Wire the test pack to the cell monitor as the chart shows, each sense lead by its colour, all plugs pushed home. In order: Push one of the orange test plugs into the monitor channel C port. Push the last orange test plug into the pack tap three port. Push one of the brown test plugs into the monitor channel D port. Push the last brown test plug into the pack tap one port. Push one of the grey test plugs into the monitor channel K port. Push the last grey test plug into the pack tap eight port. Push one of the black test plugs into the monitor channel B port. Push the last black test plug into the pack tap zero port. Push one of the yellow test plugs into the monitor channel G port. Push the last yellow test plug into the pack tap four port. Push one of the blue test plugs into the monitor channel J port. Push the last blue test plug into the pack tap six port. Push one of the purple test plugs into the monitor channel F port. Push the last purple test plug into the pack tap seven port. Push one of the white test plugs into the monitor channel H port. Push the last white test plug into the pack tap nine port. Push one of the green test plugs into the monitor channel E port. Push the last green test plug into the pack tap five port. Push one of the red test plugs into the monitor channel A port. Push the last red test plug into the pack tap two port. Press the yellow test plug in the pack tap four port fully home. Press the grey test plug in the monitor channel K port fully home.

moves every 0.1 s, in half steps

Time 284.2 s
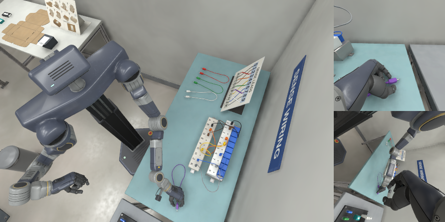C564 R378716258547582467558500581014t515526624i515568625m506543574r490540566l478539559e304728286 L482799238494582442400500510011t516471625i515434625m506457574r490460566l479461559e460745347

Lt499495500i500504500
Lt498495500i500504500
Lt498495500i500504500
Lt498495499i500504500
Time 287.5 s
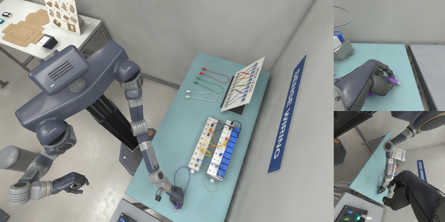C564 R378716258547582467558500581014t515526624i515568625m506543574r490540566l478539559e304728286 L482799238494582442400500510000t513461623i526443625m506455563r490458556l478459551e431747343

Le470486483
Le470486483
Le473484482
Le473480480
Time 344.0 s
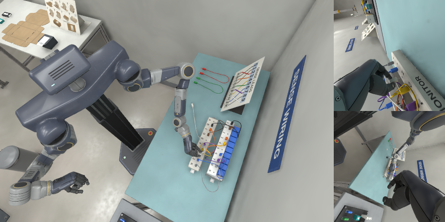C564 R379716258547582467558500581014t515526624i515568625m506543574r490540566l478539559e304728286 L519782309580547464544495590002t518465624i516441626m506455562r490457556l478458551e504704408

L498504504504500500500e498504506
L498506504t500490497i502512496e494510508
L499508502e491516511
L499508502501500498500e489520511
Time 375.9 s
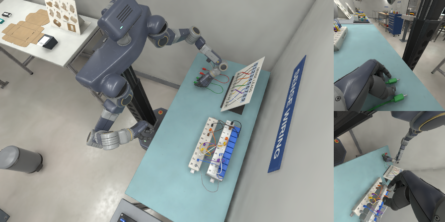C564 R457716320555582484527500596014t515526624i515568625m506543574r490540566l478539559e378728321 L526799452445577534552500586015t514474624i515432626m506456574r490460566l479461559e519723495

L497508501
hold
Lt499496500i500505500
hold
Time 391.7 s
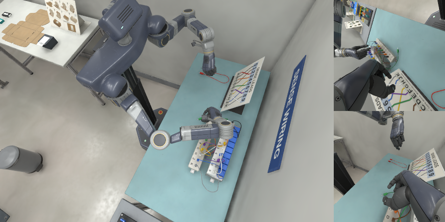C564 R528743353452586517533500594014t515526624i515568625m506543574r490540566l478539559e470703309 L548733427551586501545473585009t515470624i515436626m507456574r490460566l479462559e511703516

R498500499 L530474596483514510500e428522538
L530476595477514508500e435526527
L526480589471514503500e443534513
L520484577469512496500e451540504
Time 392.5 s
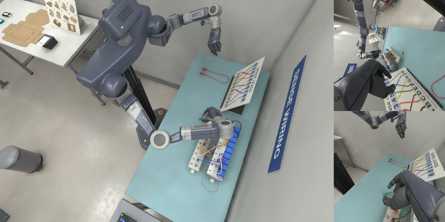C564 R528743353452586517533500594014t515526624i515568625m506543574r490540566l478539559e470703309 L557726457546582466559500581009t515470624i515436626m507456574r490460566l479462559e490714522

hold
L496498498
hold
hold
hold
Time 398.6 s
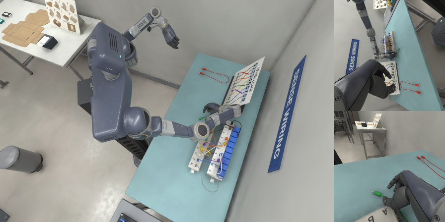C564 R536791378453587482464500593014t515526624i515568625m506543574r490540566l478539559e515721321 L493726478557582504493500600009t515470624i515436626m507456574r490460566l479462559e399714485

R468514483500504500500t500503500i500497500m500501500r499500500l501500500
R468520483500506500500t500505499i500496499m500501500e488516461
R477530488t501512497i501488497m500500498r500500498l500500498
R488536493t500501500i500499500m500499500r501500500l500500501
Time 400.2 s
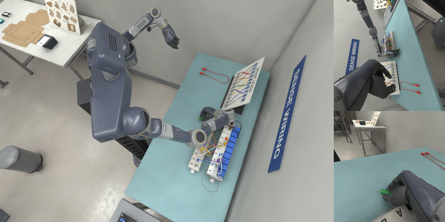C564 R530799376453587484467500595002t517534625i516558626m506543574r490540566l479539559e512726316 L492725478557582504493500600009t515470624i515436626m507456574r490460566l479462559e399714485

Rt500522491i504479490m500500497r500500497l501500497
Rt500524490i504479490m500500497r500500497
Ri504479491m500500497r500500497l501501497
Rt500523491m500500497r500500497
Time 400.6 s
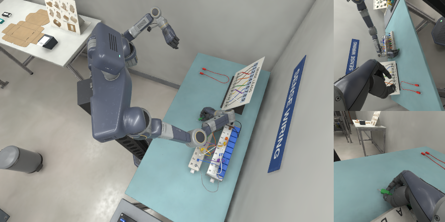C564 R529800375453586483467500595000t517535624i516556625m506544570r490540562l479540555e512726316 L492725478557582504493500600009t515470624i515436626m507456574r490460566l479462559e399714485

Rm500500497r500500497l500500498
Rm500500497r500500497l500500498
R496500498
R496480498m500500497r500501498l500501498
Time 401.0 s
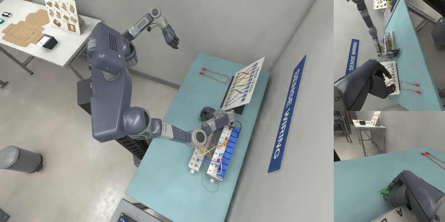C564 R529799376453587483467500595001t517535624i516557625m506544567r490540559l479540553e512726315 L493726478557582504493500600009t515470624i515436626m507456574r490460566l479462559e399714485

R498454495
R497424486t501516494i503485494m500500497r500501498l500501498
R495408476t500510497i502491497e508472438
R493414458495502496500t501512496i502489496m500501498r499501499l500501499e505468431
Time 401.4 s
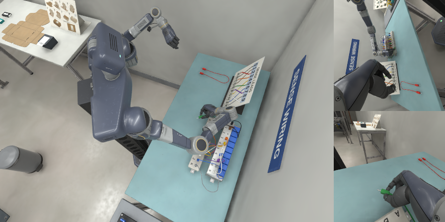C564 R529783372454587483468501595001t516535624i517558626m507544564r490541556l478541551e512723305 L492725478557582504493500600009t515470624i515436626m507456574r490460566l479462559e399714485

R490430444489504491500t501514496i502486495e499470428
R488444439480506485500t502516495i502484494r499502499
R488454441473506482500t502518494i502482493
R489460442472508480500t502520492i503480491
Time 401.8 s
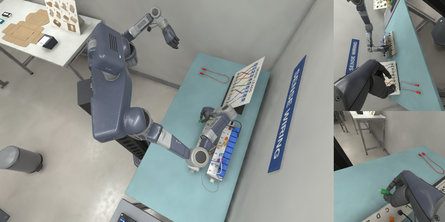C564 R527771359463588471473520594001t516535624i516557625m507545563r489543556l478542551e511716289 L493725478557582504493500600009t515470624i515436626m507456574r490460566l479462559e399714485

R488462441474508479500t502523491i504478490
R487460436475508477500t503522491e490454446
R487460432476508475500e487448447
R487462432476508473500
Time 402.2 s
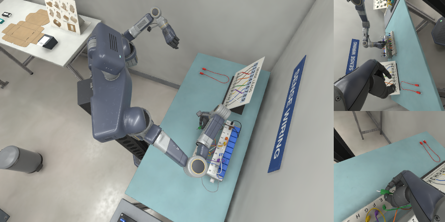C564 R525763345477587456485541590000t515536624i519557626m507545563r489543556l478542551e508706277 L493725478557582504493500600009t515470624i515436626m507456574r490460566l479462559e399714485

R485462431476508473500
R486460429479510472500
R487458427482508471500t505522492
R485458425482508469500e458452448
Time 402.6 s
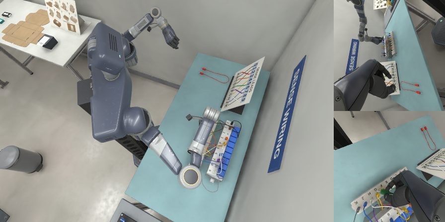C564 R523754329493583444502556583000t516536624i519557626m507545563r489543556l478542551e501697265 L493725478557582504493500600009t515470624i515436626m507456574r490460566l479462559e399714485

R484458422482508469500e452450448
R483456420485508468500e440454447
R484454418488506467500t506522491i501478490e422460442
R486454414490506468500e408464445
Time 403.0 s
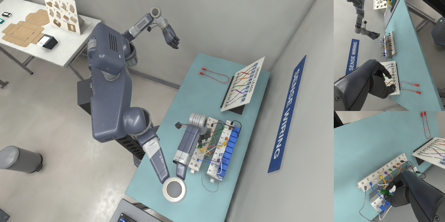C564 R520744311509576436521561576001t517535624i517557625m507545563r489543556l478542551e487687253 L493725478557582504493500600009t515470624i515436626m507456574r490460566l479462559e399714485

R484454411493506469500
R490456409497504471500
R496466414501504472500
R518502447505502472500t500519493i503482493
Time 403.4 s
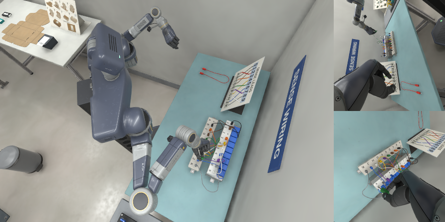C564 R519736292524572434538555574000t520536624i516557625m507545563r489543556l478542551e459684244 L492725478557582504493500600009t515470624i515436626m507456574r490460566l479462559e399714485

R540540486508500469500t499512496i502489496
R549556518509498467500t499514495i502486495
R547556534509494467500t499516494i503483493
R538546539510492465500t500518493i504481492
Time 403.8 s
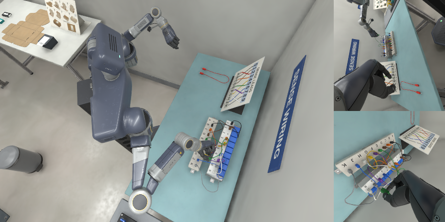C564 R530747296542568440547540579001t519535624i516558625m507545563r489543556l478542551e451699245 L493725478557582504493500600009t515470624i515436626m507456574r490460566l479462559e399714485

R529534536510490465500t500520492i504479491e467566517
R525520534510490465500t500522491i503478490e468548515
R529510536513490464500i501477489e475536514
R535502540514488467500t502521492i502477490e490526509
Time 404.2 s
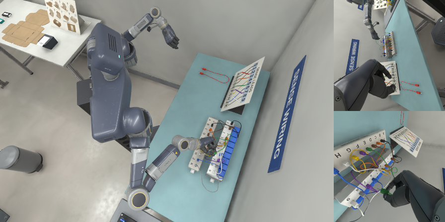C564 R538750304563558449550521584001t518536624i518557626m507545563r489543556l478542551e445710248 L492725478557582504493500600009t515470624i515436626m507456574r490460566l479462559e399714485

R541496543517488470500e505516504
R545500544517488475500e516522509
R545514542515488480500
R534548527509492489500
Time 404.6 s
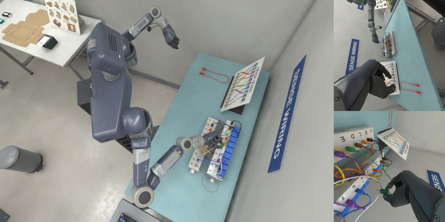C564 R549752314576551460545503589001t518536624i520557626m507545563r489543556l478542551e448716251 L493725478557582504493500600009t515470624i515436626m507456574r490460566l479462559e399714485

R520578508e498548525
R509576499e501524513
R503554499t503515495i499483493e503512508
R499528497t499514495i499486494e501506503
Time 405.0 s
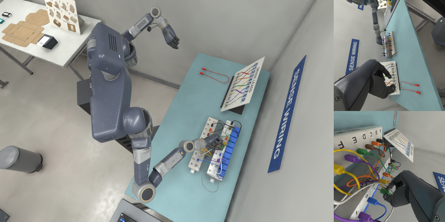C564 R551765314577551461544502590001t518535624i518557626m507545563r489543556l478542551e448724255 L493725478557582504493500600009t515470624i515436626m507456574r490460566l479462559e399714485

Rt498511497i500489496e500502500
hold
hold
hold
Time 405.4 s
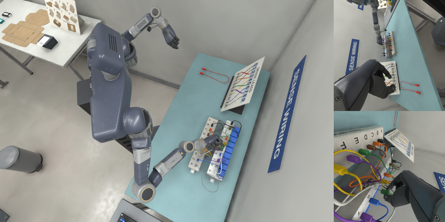C564 R551767314577551461544502590002t515535625i516558626m507545563r489543556l478542551e448724255 L493725478557582504493500600009t515470624i515436626m507456574r490460566l479462559e399714485

R499500497500500494500
R501502498499500487500e473526517
R501504498498500484500e479520515
R499504497499500487500e485512509
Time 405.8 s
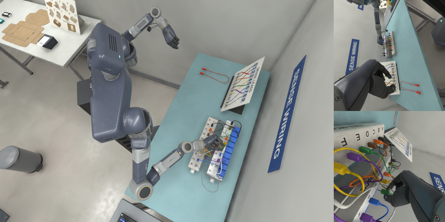C564 R551767314581544461544499590002t515535625i516558626m507545563r489543556l478542551e444728258 L492725478557582504493500600009t515470624i515436626m507456574r490460566l479462559e399714485

R498504499e494504504
R498506499499500497500e503498499
R498508499e506496496
R499508497e506496496
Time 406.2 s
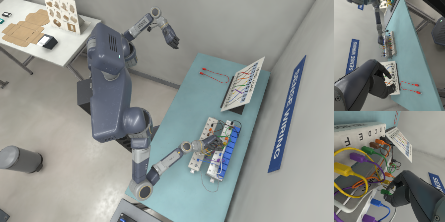C564 R551768314582542460544499590002t515535625i516558626m507545563r489543556l478542551e444728258 L493726478557582504493500600009t515470624i515436626m507456574r490460566l479462559e399714485

R499506497e506496496
R497508497e503498497
Rt502513496i502487496e503498499
Rt501511496i502488496
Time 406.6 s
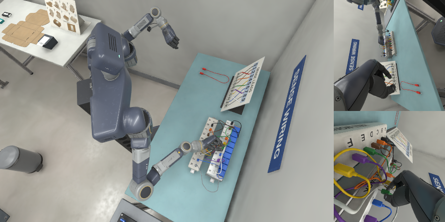C564 R551769314582542461544499590001t515535625i516558626m507545563r489543556l478542551e445727257 L492725478557582504493500600009t515470624i515436626m507456574r490460566l479462559e399714485

Rt501514495i502486495
Rt501516495i502483494
Rt502521492i504478491
R499510493t504531486i506469484m500500501r500500501l500500501
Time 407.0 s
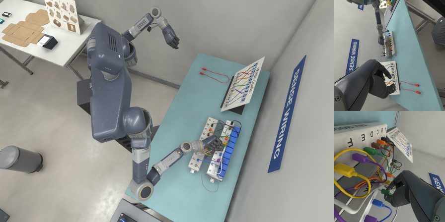C564 R551770314582542461544499590001t515536624i516558626m507545563r489543556l478542551e445727257 L493725478557582504493500600009t515470624i515436626m507456574r490460566l479462559e399714485

R496522488t505538480i508463478e487508505
R495532485502500501500e490506503
R496536483m500500499r500500499l501500500e497502501
R498530484i508461477e503498497
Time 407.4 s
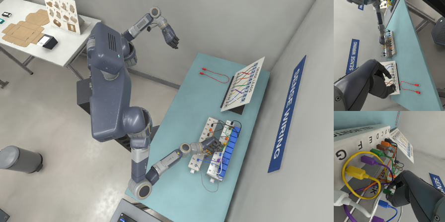C564 R550774313583541462543497590000t510539623i515560626m507545563r490543556l478542551e443728258 L492725479557582504493500600009t515470624i515436626m507456574r490460566l479462559e399714485

R500520485e513488490
R500514485504502512500e539462473
R502512486508502523500
R503512486508502527500
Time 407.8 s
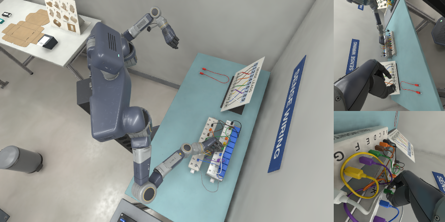C564 R550774313579550464543497590000t510541622i515561626m507545562r490543556l478542551e450721254 L492726478557582504493500600009t515470624i515436626m507456574r490460566l479462559e399714485

R503510486509502525500
R503512486506502518500
hold
R501514487
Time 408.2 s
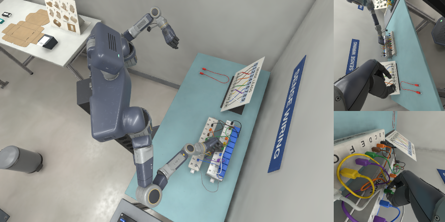C564 R550774313574558466543497590000t510541622i515562627m507545562r490543556l478542551e457713250 L492726478557582504493500600009t515470624i515436626m507456574r490460566l479462559e399714485

hold
Rt509531484i508460479
R502506496499500502500t508523490i507467485m500500502r500499502l501499501
R502500501500500500500t506504499i502486495m500499507r500499504l501499503
R501500503t505491502i500501499m500500507r500497507l501497506
R500500500t505490501i500504499m500499508r500498507l501498506
